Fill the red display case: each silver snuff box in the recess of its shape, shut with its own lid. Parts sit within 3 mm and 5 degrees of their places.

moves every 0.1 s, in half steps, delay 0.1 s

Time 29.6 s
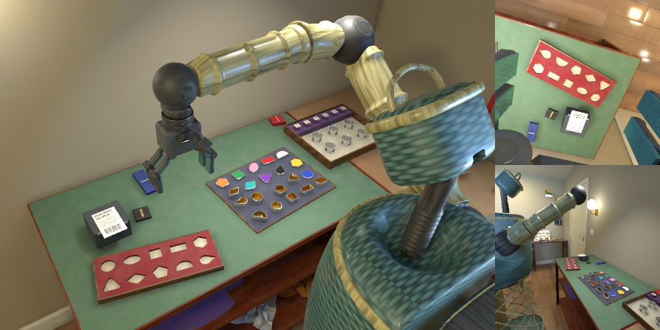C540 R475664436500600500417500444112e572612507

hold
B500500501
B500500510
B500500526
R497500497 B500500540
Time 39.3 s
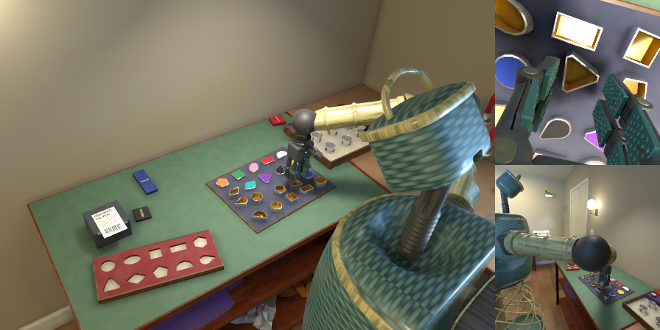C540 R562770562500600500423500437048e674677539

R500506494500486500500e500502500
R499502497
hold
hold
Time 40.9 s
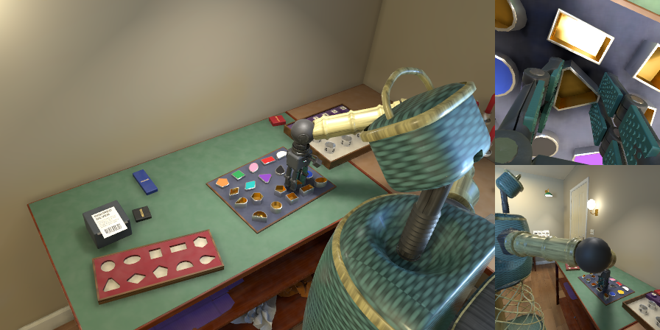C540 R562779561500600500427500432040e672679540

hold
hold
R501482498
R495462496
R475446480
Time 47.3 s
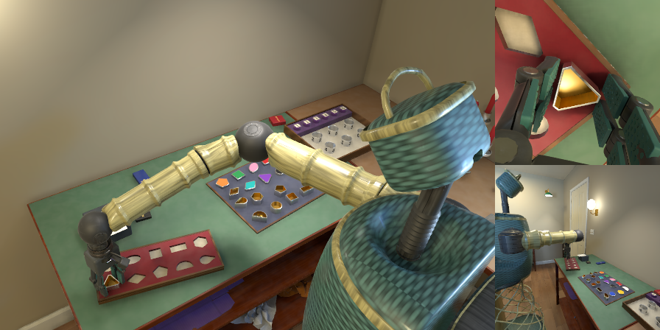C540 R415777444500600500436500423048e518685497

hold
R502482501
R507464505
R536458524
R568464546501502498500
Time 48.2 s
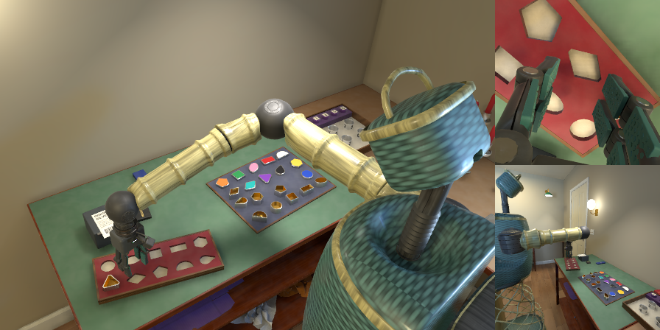C540 R437768459499600500434500425048e539674519

R611500576499504497500e601492573
R611500576499506497500e607490568
R611500576499506497500
R611500576501506498500
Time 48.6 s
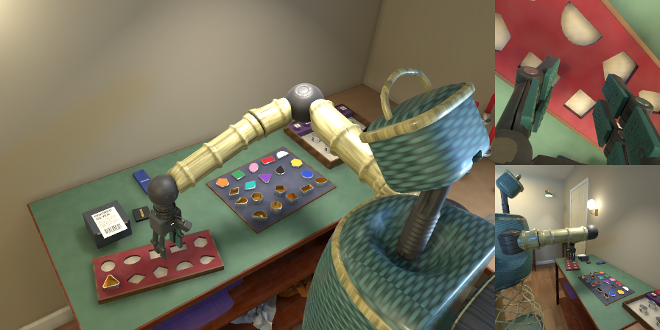C540 R461767475499600500432499427048e563671535

R609502575501508498500
R609500575499508497500e618492543
R611500576499506497500e624498539
R611502576501506498500e628502534
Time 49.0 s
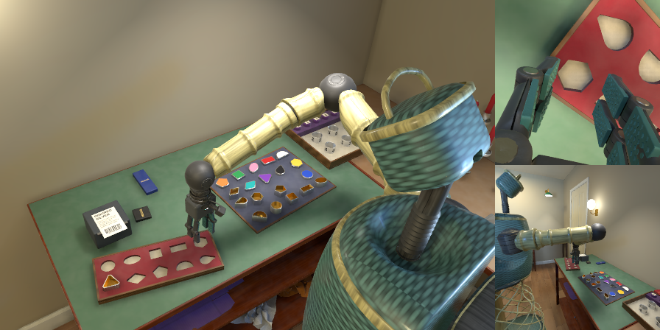C540 R485767491499600500428499431048e590669545

R611500576501506498500
R609502574501506498500
R609502574501506498500
R608500573e629506502
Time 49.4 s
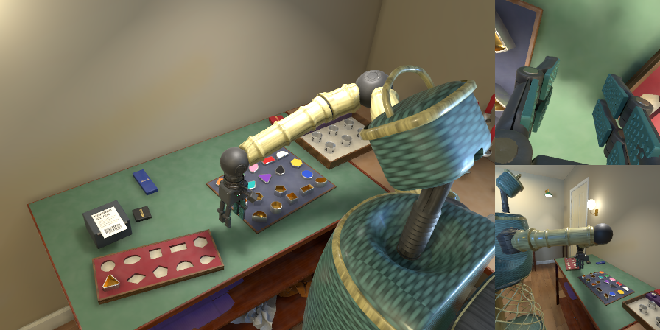C540 R509767508499600500425499434048e619669549

R600502570501504498500e625512496
R590504562
R576504553501502498500
R565504545501502498500
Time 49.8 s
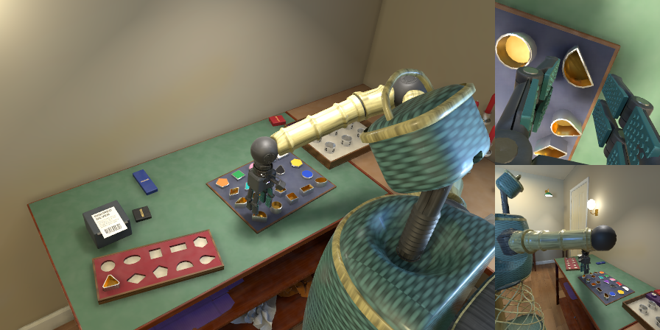C540 R531768522499600500423499436048e644671547

R553506536
R541510528
R525510518
R515510512
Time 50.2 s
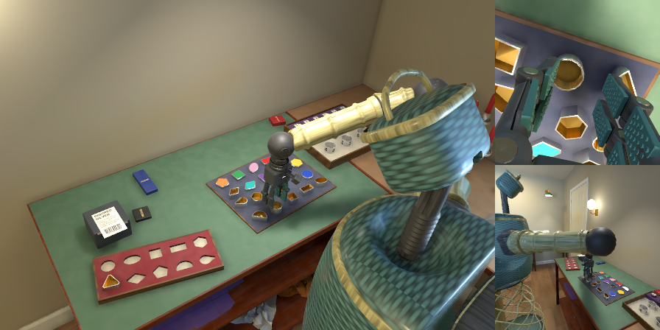C540 R542770530500600500423500436048e654672545

R507506505
hold
hold
hold
hold
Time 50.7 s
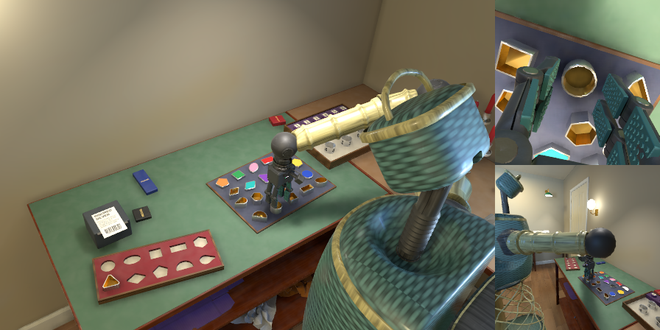C540 R543771531500600500423500436048e655672545

hold
R497500497
hold
hold
hold
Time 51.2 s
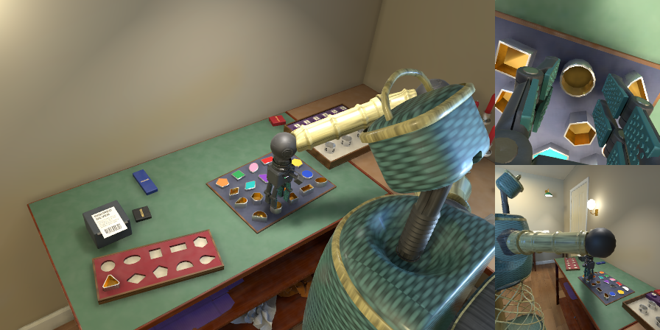C540 R543771531500600500423500436048e655672545

R500510500
R497522501
R498528499e492514504
R500526500e495520502
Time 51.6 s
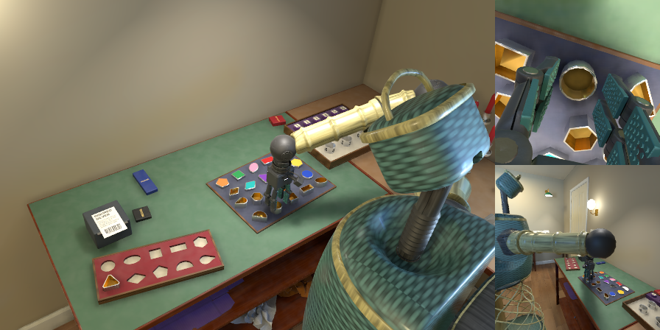C540 R542775531500600500423500436048e653674546

R500522500e499512502
R500514500
R498506499
hold
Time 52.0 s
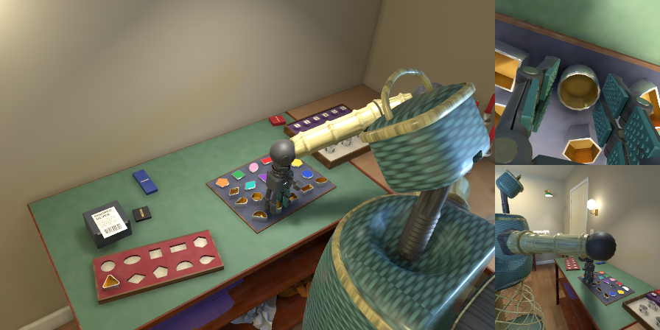C540 R542779531500600500423500436048e653676546

hold
R501498498500500500484
hold
hold
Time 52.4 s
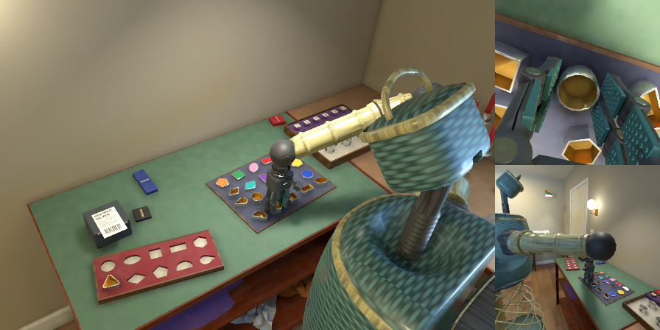C540 R543779531500600500423500436039e653676546

hold
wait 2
R498482499
R498460499
R497430497500504500500
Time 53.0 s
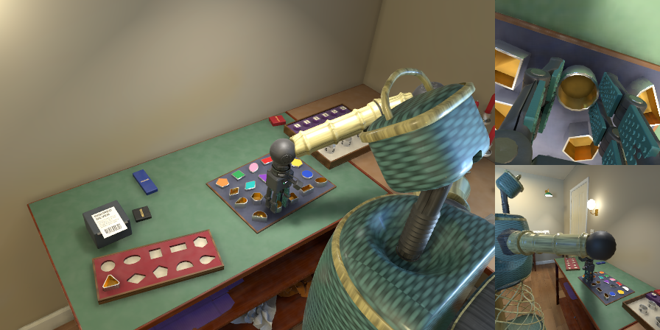C540 R542774531500600500423500436039e654674545

R491408495500510500500
R475392487500520500500e497462497
R455392477499528497500e467458503
R429420462499534497500e426456510
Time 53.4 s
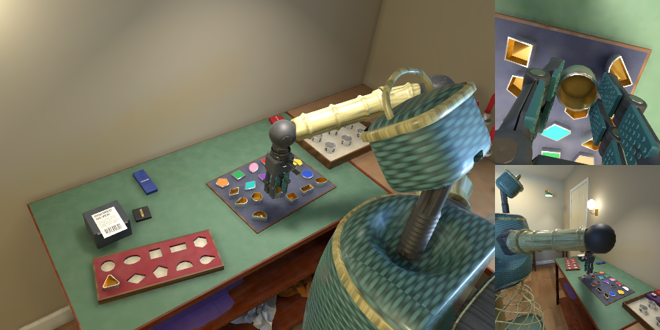C540 R537752528500600500415500448039e652666545

R404452448501538498500e395460513
R389480443500540500500e374472512
R386494440500544500500e368480507
R386500440499548502500
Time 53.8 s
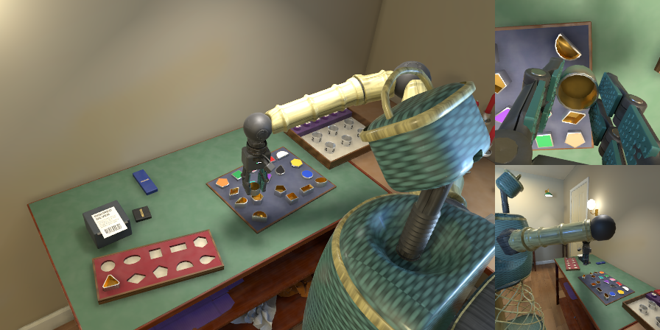C540 R514746516501600500403501477039e626659547

R386502440499548502500
R386500438499550502500
R385500437499552502500
R386500440499552502500e374496472
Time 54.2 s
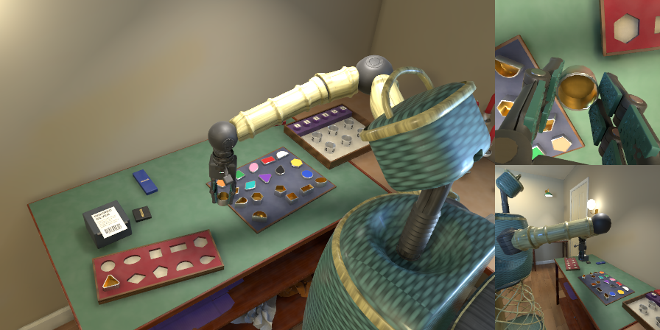C540 R489746503501600500401501515039e597655544

R385500441502552501500e378500467
R386502440502552501500
R386502440501552503500
R386500440499550502500
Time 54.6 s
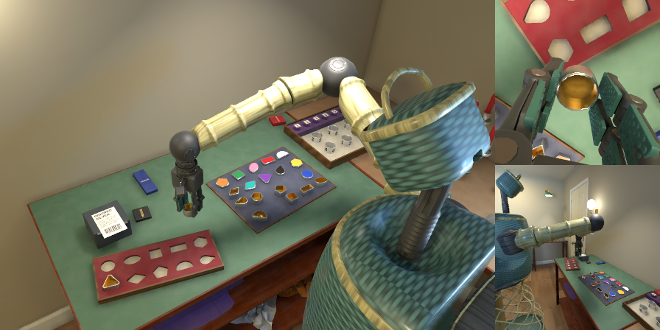C540 R464746490501600500415501552039e569654535

R386500440499550502500
R385502441501548503500
R385502441501544503500
R387504442501540503500
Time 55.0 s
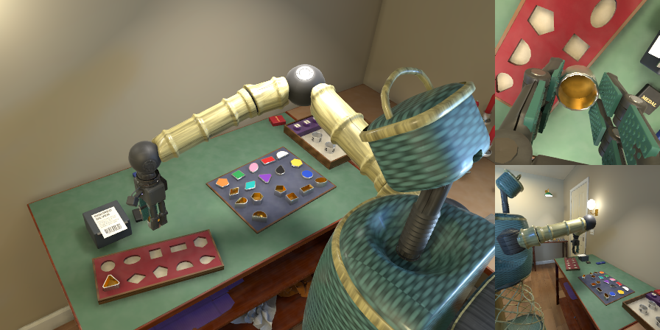C540 R439746477501600500439501579039e545655520

R391510443501536503500
R407534451501532503500
R428556463501526503500
R452568479499518502500
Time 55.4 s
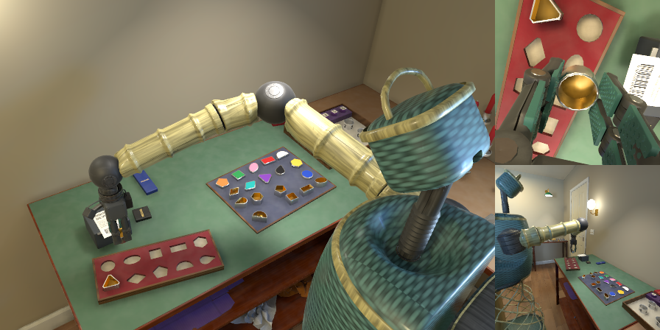C540 R418753466501600500460500592039e527662505

R472570488499512502500
R487562495
R496550501
R499536502
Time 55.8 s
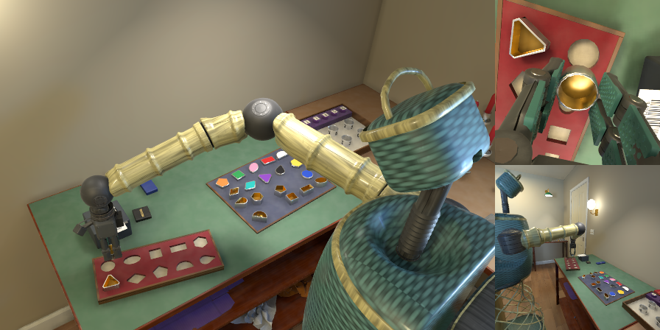C540 R414766464500600500465501594039e522671501

R499522502
R500510500
hold
hold
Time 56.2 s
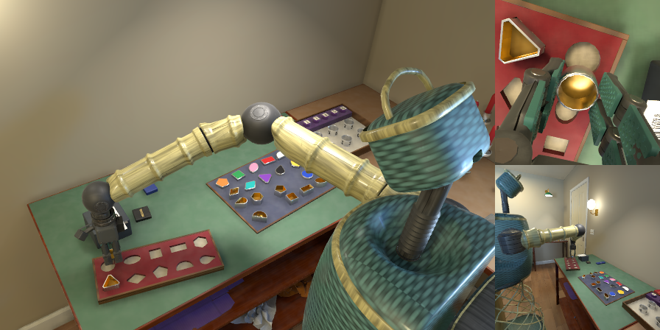C540 R414769464500600500465500594039e521672501

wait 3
R502500501
hold
hold
R500500500
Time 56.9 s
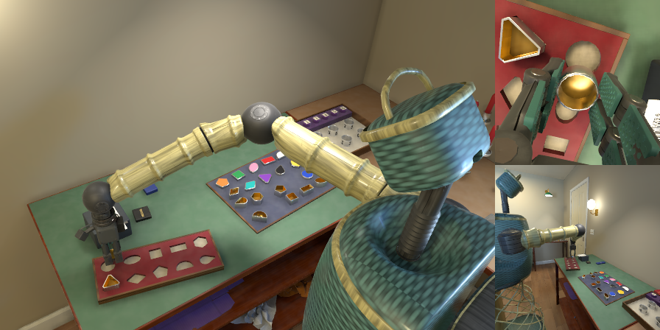C540 R414769464500600500465500594039e522672501

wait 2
R492502497
R484506492500502500500
R480508491
R480510491
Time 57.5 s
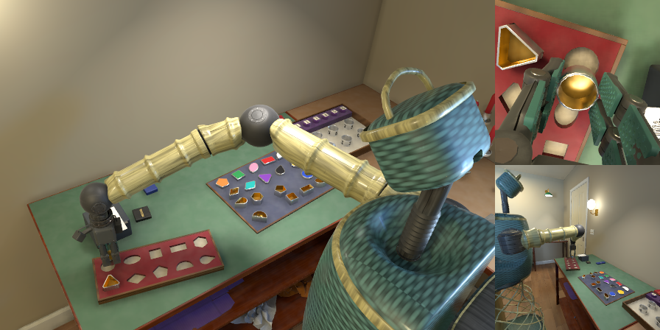C540 R411771463500600500465501594039e519674499

R485514495
R491520497
R497520497
R501514498
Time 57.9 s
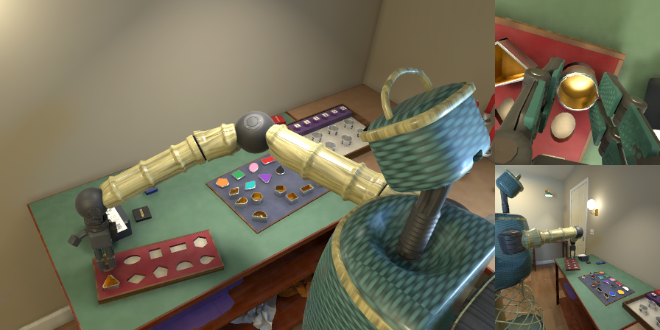C540 R409774462500600500465500594039e517678496

R500508500
R500508500
R500510500
R500508500
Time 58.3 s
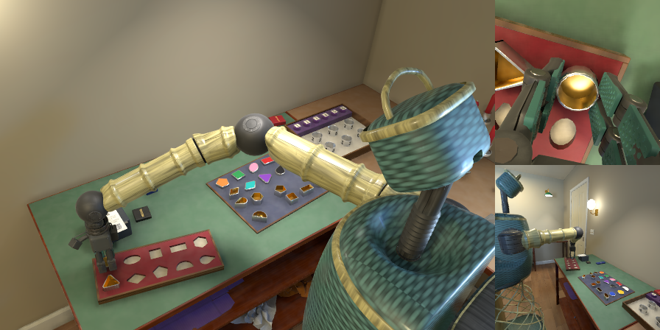C540 R409777462500600500465500594039e517679496

R500504500
hold
hold
R500502500500500500510
R500502500500500500508
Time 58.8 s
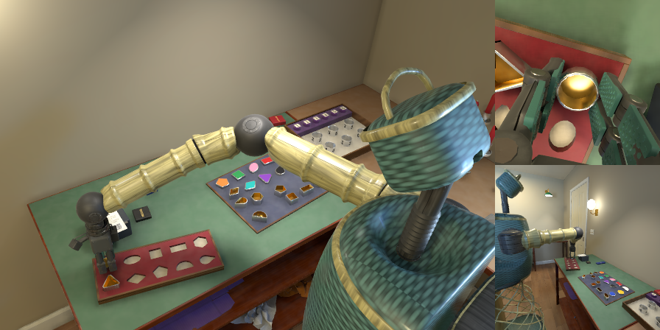C540 R409777462500600500465500594039e517679496

R500500500
hold
R500498500
hold
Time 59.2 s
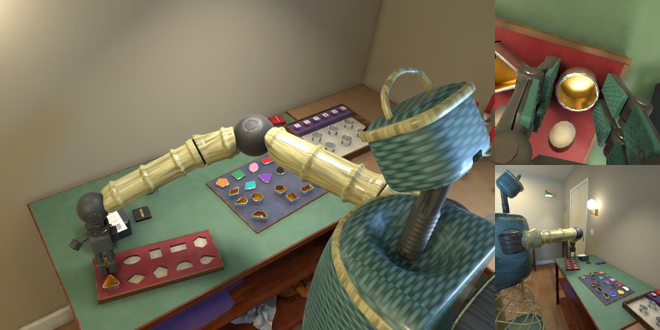C540 R409777462500600500465500594047e517679496

hold
R500482500
R500460500
R502430501
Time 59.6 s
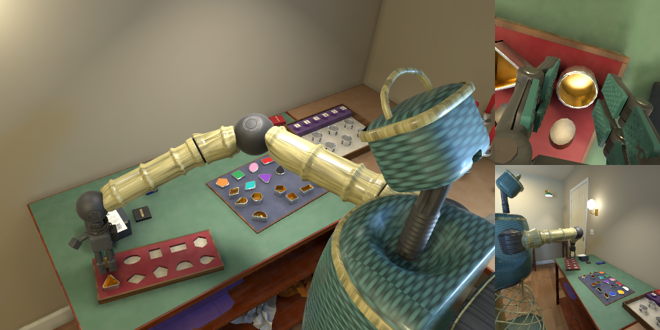C540 R409773462500600500465500594047e517677497

R506408502500496500492
R511386510500492500500
R521380518501490498500
R539388533501490498500
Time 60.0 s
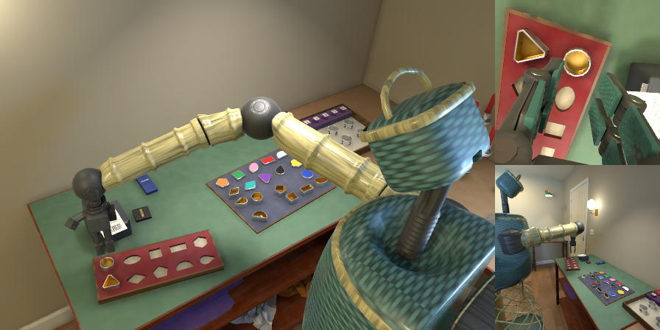C540 R412750464500600500461500592039e522663500

R556406550498488499500
R575442570498488499500
R590476581498486499500
R596496588501486498500
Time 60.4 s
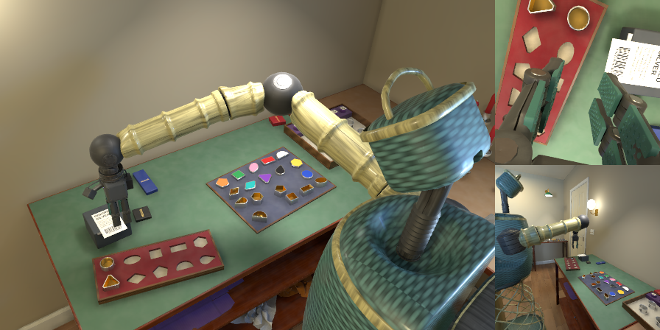C540 R427736478499600500452500588039e539653515

R598500588501486498500
R597502586499484497500
R597504586499484497500
R598504588501484498500
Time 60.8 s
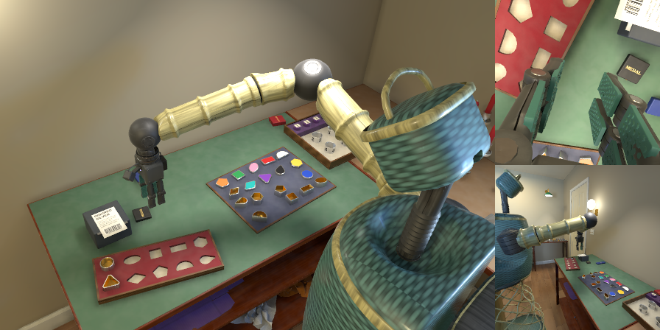C540 R448736497500600500442500582039e561651529

R598502588501484498500
R598500588499484497500
R598502588498484499500
R597502586500484500500
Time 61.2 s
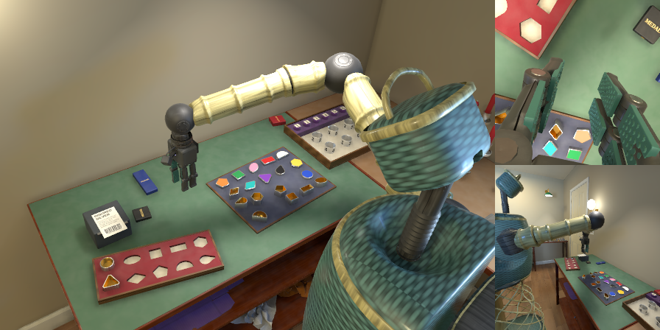C540 R470736516499600500433500574039e585651540

R597502586501486498500
R595502585501486498500e604516525
R593506585501486498500
R585532576501488498500
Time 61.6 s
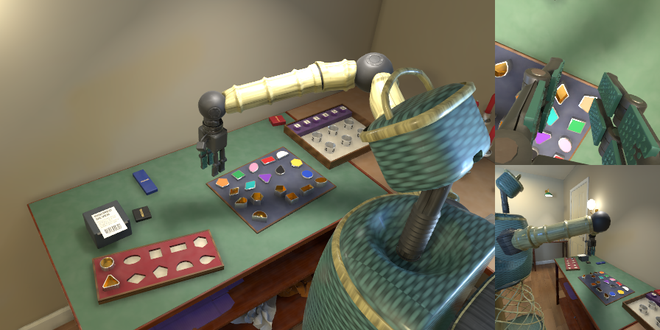C540 R491736535500600500425500566039e608654545

R572562564501490498500
R550584544501492498500
R528592527500492500500
R514586514500494500500
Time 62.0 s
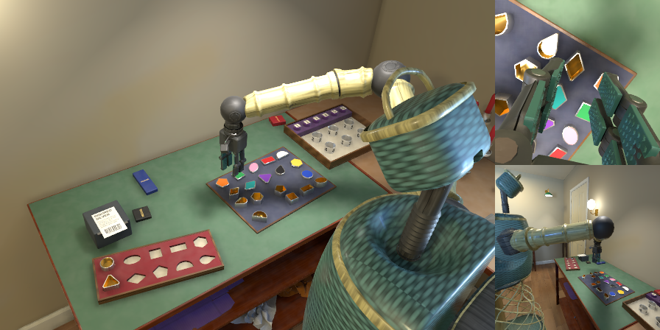C540 R503753546500600500420500560039e619662548

R509576505e494540506
R504562501502498501500
R502548501
R500534500
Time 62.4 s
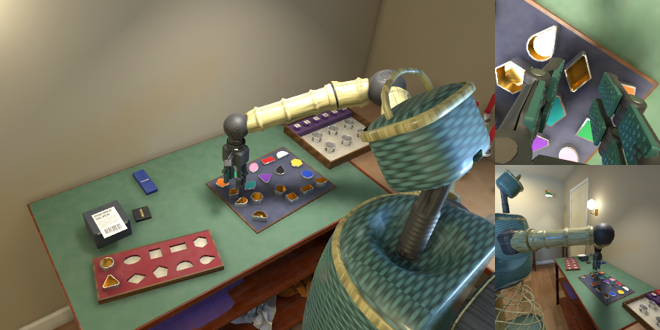C540 R505768547500600500419500559039e618669549

R498522499
R499510497
hold
hold
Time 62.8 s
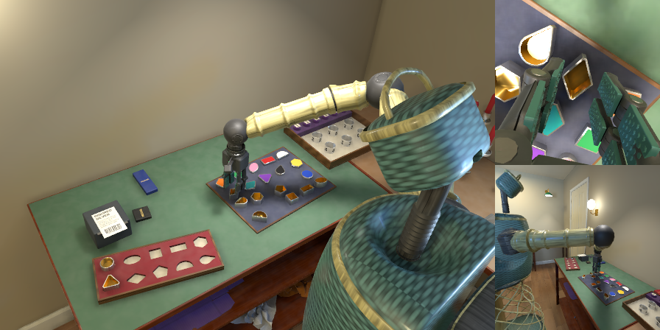C540 R505771547500600500419500559039e617671549

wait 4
R498500499
hold
hold
hold
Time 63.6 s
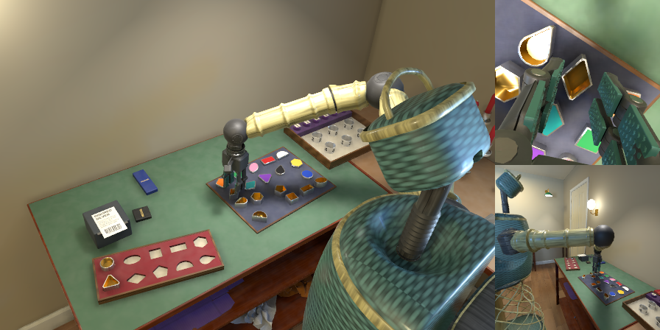C540 R504771547500600500419500559039e617671549

R501510498
R501520498
R500528500
R500526500
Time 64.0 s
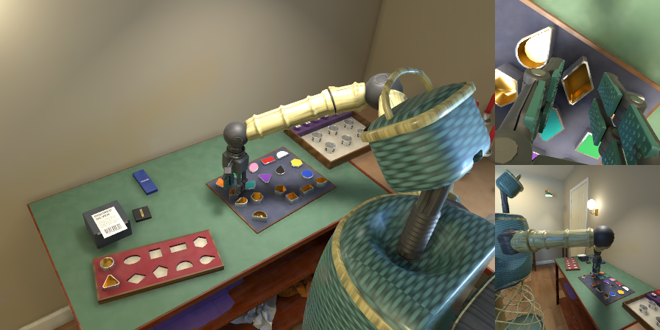C540 R504775547500600500419500559039e616672549

R500520500
R501514498
R501508498
hold
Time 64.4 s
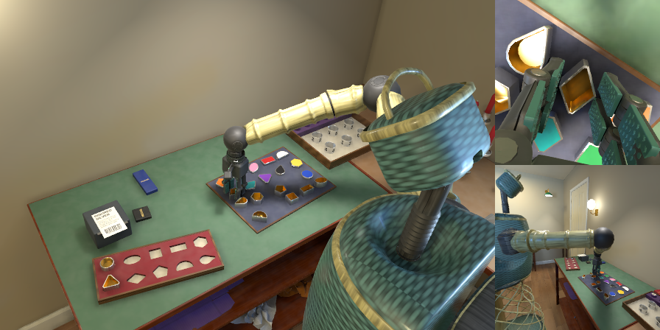C540 R505778547500600500419500559039e615674549

hold
R498498499500502500485
hold
hold
R501500498
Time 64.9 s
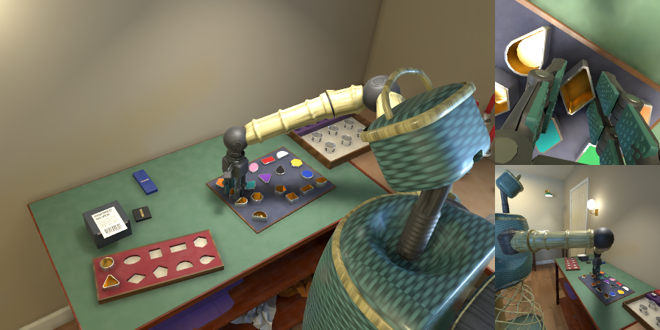C540 R504778547500600500420500560031e615674549

hold
hold
hold
R500482500
R497464497
